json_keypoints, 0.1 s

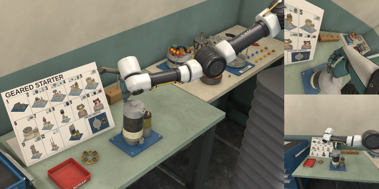R 554 -404 207, 0 0 -100, -53 -85 0, 16, tips 15 31 124, 23 62 126, 6 62 126, -10 40 66, -21 39 60. Base. Camera 1203 754 1107, -44 -70 -56, -86 50 5
{"arm": {"points": [553.9, -403.4, 326.9, 563.4, -388.8, 206.9, 544.6, -418.9, 207.0], "thumb": [14.8, 31.3, 124.3], "index": [23.5, 61.8, 125.6], "middle": [6.0, 61.9, 125.6], "ring": [-9.7, 39.8, 66.0], "little": [-21.2, 39.0, 59.7]}, "base": [0.0, 0.0, 0.000]}

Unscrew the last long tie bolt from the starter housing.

{"arm": {"points": [554.1, -403.6, 326.8, 563.0, -389.4, 206.8, 545.3, -418.2, 206.8], "thumb": [14.8, 33.8, 124.3], "index": [23.5, 58.8, 125.6], "middle": [6.0, 58.8, 125.6], "ring": [-9.8, 39.8, 65.9], "little": [-21.0, 38.9, 59.7]}, "base": [-0.1, 0.1, 0.000]}
